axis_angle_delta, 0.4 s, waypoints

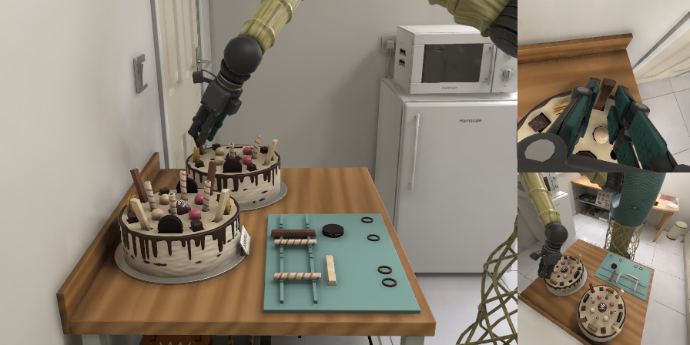R 783 -468 143, 38 -38 -84, -72 -69 -1, 23. Base. Camera 1002 799 512, -26 -90 -35, -96 28 -2

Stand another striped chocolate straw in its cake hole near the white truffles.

position: 0.1 -0.2 0.6; rotation: 0.30 0.79 0.54 0.9; gripper: 2.2
base: 0.1 0.0 0.0
